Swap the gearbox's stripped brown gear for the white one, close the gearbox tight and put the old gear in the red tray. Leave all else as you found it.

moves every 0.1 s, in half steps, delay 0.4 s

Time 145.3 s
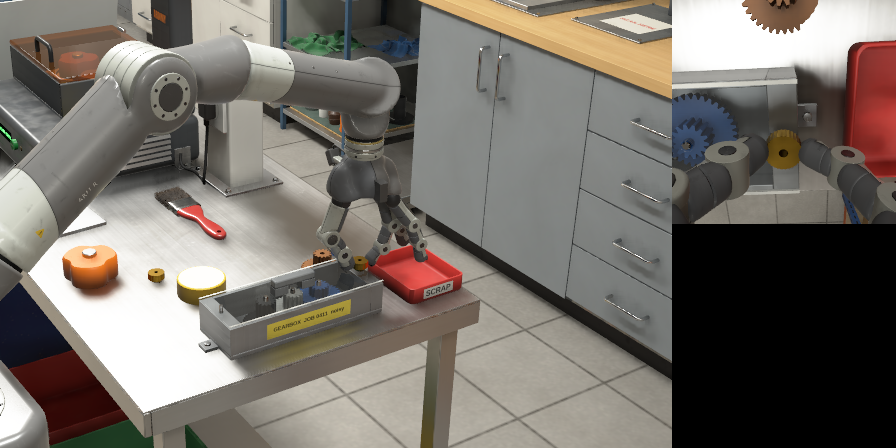C526 R518709645500600500593500538021t500477675i530598675m500520678r470595676e447617580

R500498500500604500500
R498498500500606500500
R498498500500606498500
R500498500500606498500
R500498500500604500500
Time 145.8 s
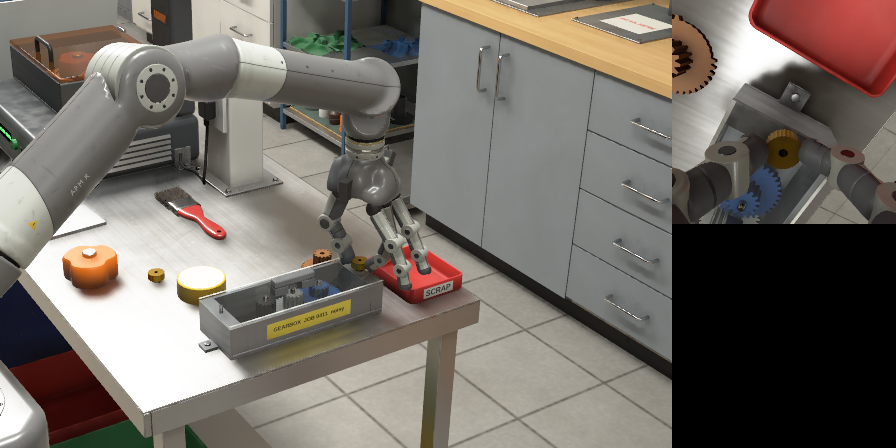C526 R518709645500600500581500442021t500477675i530598675m500520678r470595676e443618585

R500498500500604500500
R500498500500576500500
R500498500500534500500
hold
hold
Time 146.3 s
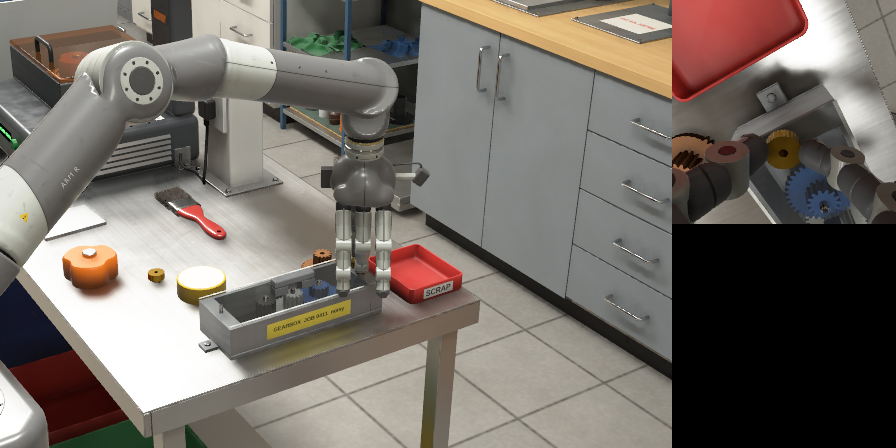C526 R518709645500600500493500400021t500477675i530598675m500520678r470595676e438620590

Rt500509497m500485495
R500498500500496500500t500503499m500496499
R500498500500492500500t500499500m500501500
R500498500500484500500t500498500m500502500
R500500500500450500500t500497500m500503500
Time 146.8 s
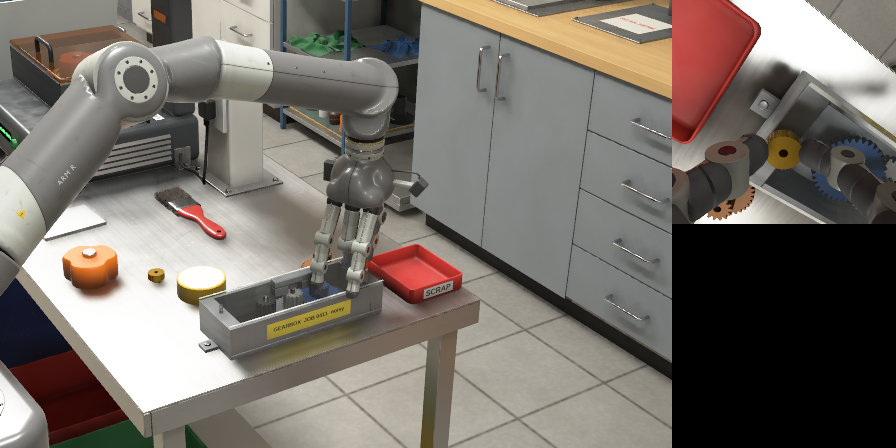C526 R517709645500600500459500409021t500477675i530598675m500520678r470595676e437621592

R500500498500414500500t500497500
R500500498500398500500i500502499m500503499r500502499
R500500500502394500500i500510494r500511495
R500500500502394500500i500518489r500516491
R500500498500394500500t500499500i500519487r500517490
